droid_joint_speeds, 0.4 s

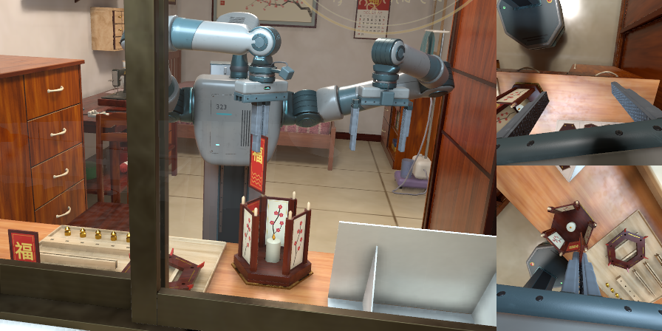R joints 125 8 -103 82 -55 88 40, 576 37 340, 0 0 -100, 49 -87 0, 3. L joints 132 64 -105 115 -64 103 -128, 463 378 322, 0 0 -100, 0 100 0, 128. Torso joints 640. Base. Camera 1818 -69 655, -96 6 -28, 5 100 4

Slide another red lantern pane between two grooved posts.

[-0.02, -0.45, -0.02, -0.40, 0.09, -0.02, 0.34, 1.00, 0.00, -0.01, 0.00, 0.00, 0.00, 0.00, 0.01, 0.00, -0.001, 0.000, 0.000, 0.000]
